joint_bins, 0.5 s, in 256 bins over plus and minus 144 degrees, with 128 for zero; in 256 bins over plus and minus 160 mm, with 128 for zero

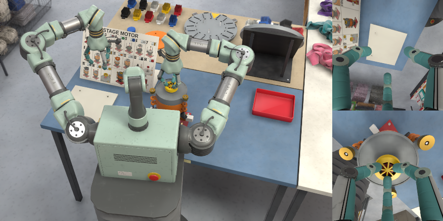R joints 109 26 -90 108 -108 111 -55, 433 -73 1059, 1 3 -100, 21 -98 -2, 24, tips 0 -21 145, 16 10 145, -17 9 145. L joints 129 41 -118 95 -96 107 -133, 491 254 1109, 0 1 -100, -82 -57 0, 70, tips 0 43 147, 37 -21 147, -37 -22 147. Torso joints 341. Base. Camera -789 -188 2211, 67 8 -74, 11 -99 0

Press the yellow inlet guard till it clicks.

130 127 128 127 129 130 127 93 128 136 126 131 129 128 125 129 129 128 128 128 128 128 128 128 125 128 128 128 128 128 128 128 128 128 128 128 128 128
